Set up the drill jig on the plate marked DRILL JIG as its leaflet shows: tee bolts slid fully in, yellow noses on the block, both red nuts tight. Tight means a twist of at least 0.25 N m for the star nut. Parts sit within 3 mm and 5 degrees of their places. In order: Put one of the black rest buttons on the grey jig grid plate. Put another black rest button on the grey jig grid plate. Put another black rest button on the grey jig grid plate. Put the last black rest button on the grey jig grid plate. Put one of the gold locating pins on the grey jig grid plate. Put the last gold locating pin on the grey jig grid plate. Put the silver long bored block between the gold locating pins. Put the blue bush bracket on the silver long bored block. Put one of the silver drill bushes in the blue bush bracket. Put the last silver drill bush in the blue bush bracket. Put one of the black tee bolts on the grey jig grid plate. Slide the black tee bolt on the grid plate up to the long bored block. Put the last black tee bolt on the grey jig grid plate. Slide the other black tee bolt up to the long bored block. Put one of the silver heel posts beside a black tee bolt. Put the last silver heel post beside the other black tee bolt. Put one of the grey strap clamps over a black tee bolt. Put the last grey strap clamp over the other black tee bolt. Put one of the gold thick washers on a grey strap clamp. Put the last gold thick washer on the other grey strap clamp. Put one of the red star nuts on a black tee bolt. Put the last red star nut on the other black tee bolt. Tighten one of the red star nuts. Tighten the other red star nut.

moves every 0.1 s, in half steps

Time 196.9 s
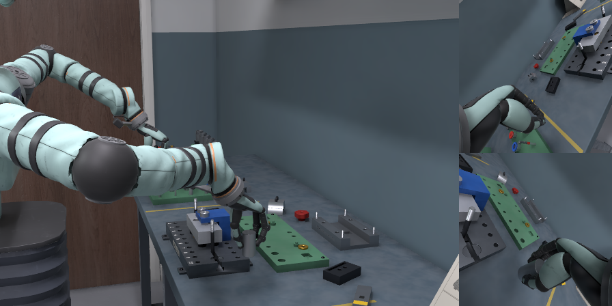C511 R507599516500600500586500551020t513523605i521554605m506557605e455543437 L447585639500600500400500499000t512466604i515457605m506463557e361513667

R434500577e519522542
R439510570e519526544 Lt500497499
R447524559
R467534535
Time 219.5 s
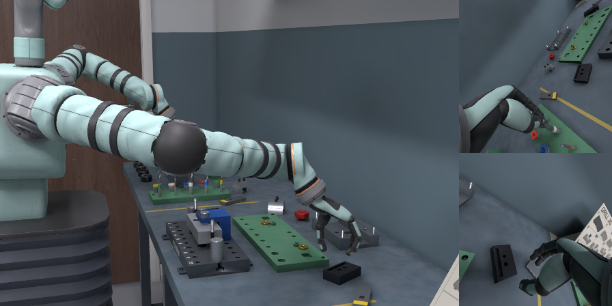C511 R555603512500600501596501473037t513514604i520565605m505564605e478541470 L465585666500600500400500499000t512466604i515457605m506463557e378513693

R549500407499512498500
R537524424499512498500
R525550449499510498500
R514554475
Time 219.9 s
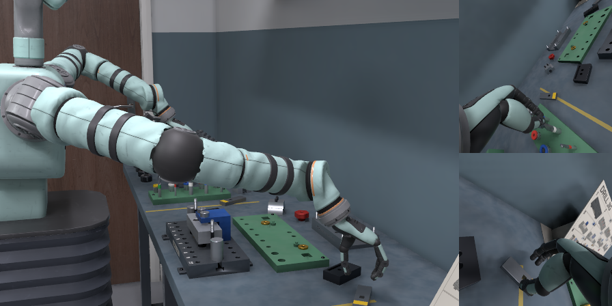C511 R563611497500600500594500465037t513514604i520565605m505564605e477544471 L465585665500600500400500499000t512466604i515457605m506463557e378513693

R503544494
R496524502
hold
hold
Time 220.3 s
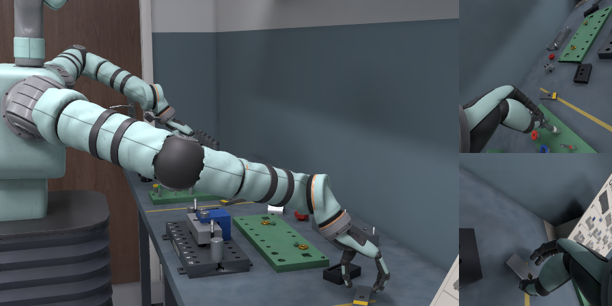C511 R563615498500600500594500465037t513514604i520565605m505564605e477548473 L465585665500600500400500499000t512466604i515457605m506463557e378513693

hold
hold
hold
R498498501
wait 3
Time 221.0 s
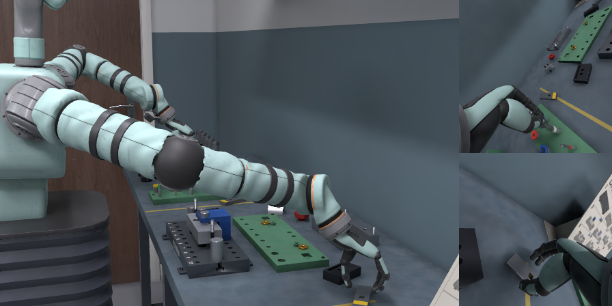C511 R563616498500600500594500465037t513514604i520565605m505564605e477548473 L465585665500600500400500499000t512466604i515457605m506463557e378513693

R500508500
R501516502
R501516502
R498514501
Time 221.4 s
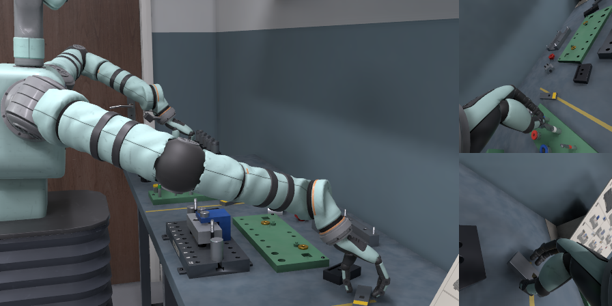C511 R564619498500600500594500465037t513514604i520565605m505564605e478550475 L465585665500600500400500499000t512466604i515457605m506463557e378513693

R497506499
R497500499
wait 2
Rt500503500i500497500m500498500
Rt500505500i500495500m500496500
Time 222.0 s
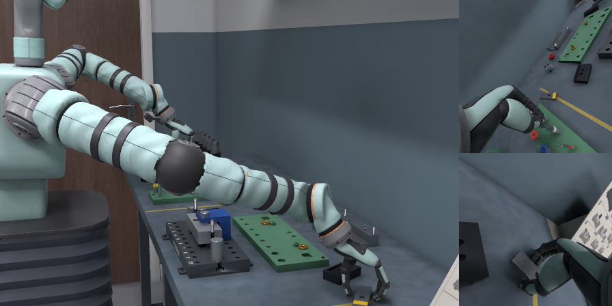C511 R563620498500600500594500465037t513515604i520564605m505564605e478551475 L465585665500600500400500499000t512466604i515457605m506463557e378513693

Rt500505500i500495500m500496500
R499496498500502500500t500505500i500495500m500496500
Rt500504500i500494500m500496500
Rt500504500i500494500m500496500
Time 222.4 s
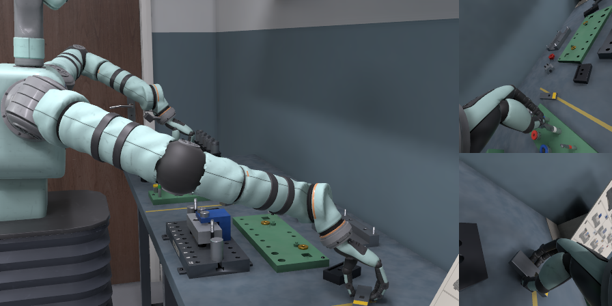C511 R564620498500600500594500465026t513520605i521558606m505559605e478551475 L465585665500600500400500499000t512466604i515457605m506463557e378513693

Rt500499500i499499500m500496500
Rt500507498i499496498m500498499
Rt501516496i498493498m500495498
Rt502522493i499490497m500493497
R497492499
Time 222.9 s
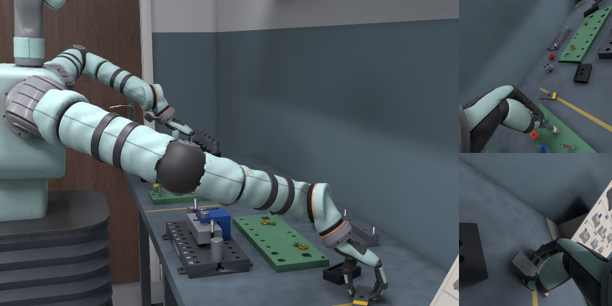C511 R564620498500600500594500465023t513522604i520557605m505557605e478551475 L465585665500600500400500499000t512466604i515457605m506463557e378513693

R497476499i499489497m500491497
R497454499500498500500
R497426499e502458481
R496406500500496500500
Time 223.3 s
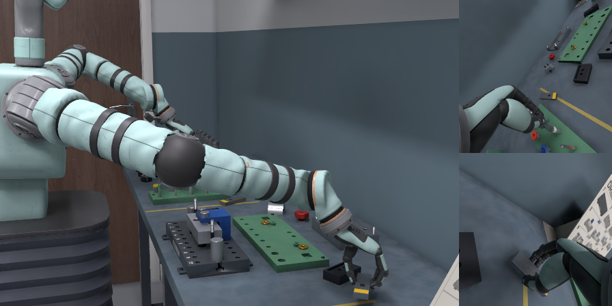C511 R564611498500600500594500465023t513522604i521557605m506558605e478546472 L465585665500600500400500499000t512466604i515457605m506463557e378513693

R493396504500492500500
R488398511501490502500
R467426533501488502500
R445456558500488500500
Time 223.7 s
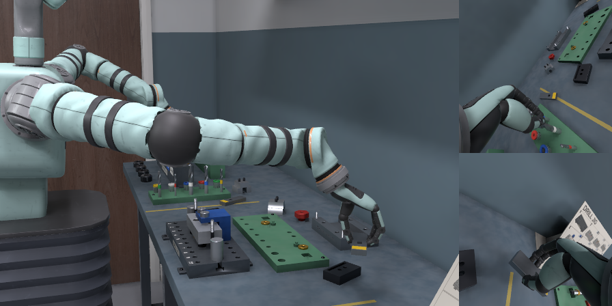C511 R560592502500600500596500472023t513522604i521557605m506558605e476536466 L465585665500600500400500499000t512466604i515457605m506463557e378513693

R430476570500488500500
R426488574501486502500
R426492574501486502500e504490503
R426494574501486502500
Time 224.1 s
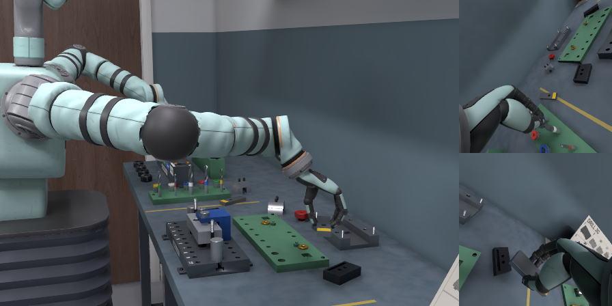C511 R545589518501600500598499482023t513522604i521557605m506558605e475533463 L465585665500600500400500499000t512466604i515457605m506463557e378513693

R426494574501486502500
R426492574501486502500
R426492574501484502500
R427492576500484500500
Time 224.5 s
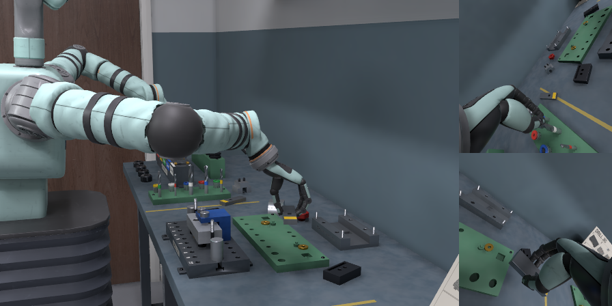C511 R529588534500600500600500493023t513522604i521557605m506558605e477534466 L465585665500600500400500499000t512466604i515457605m506463557e378513693

R425494577498486501500
R426494574499486503500
R428492574501484502500
R427492572501484502500
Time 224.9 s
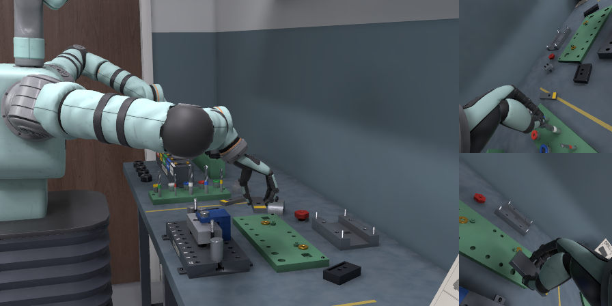C511 R513588551500600500600500504023t513522604i521557605m506558605e481535475 L465585666500600500400500499000t512466604i515457605m506463557e378513693

R427492572501486502500
R427492572500486500500
R428492574500486500500
R428492574501488502500
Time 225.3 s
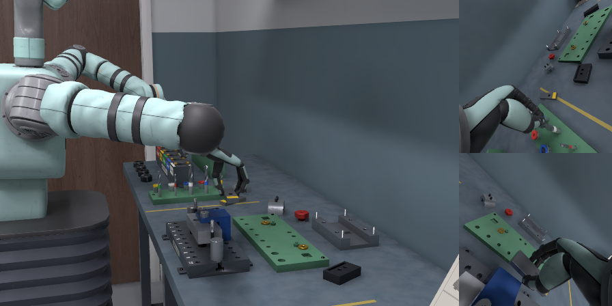C511 R497587568500600500599500515023t513522604i521557605m506558605e485536490 L465585666500600500400500499000t512466604i515457605m506463557e378513693

R427492572501488502500
R429494571500488500500
R433502566500488500500
R440510558500490500500
